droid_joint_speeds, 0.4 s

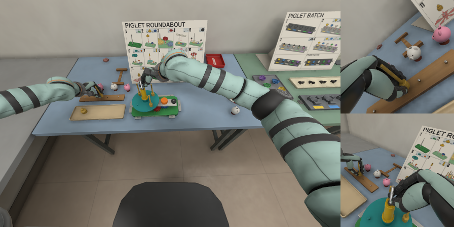R joints 79 27 -57 90 73 -63 86, 546 125 152, -19 54 -82, 94 33 1, 0, tips 9 37 102, 20 43 106, 4 42 105. L joints 63 80 -73 92 61 -34 72, 600 387 31, 12 -13 -98, -99 -13 -10, 4, tips 13 -29 104, 22 -50 107, 5 -42 103. Torso joints 192. Base. Head 1 46. Camera 171 2 518, 54 1 -84, 2 -100 0

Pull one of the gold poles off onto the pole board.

[0.00, 0.00, 0.00, 0.00, 0.00, 0.00, 0.00, 1.00, 0.000, 0.000, 0.000, 0.000, 0.000, 0.000, 0.000, 0.000, 0.000, -0.04, -0.04, 0.02, -0.03, -0.10, 0.00, 0.05, 1.00, 0.000, 0.000, 0.000, 0.000, 0.000, 0.000, 0.000, 0.000, 0.000, 0.000, 0.000, 0.000, 0.000, 0.00, 0.00]
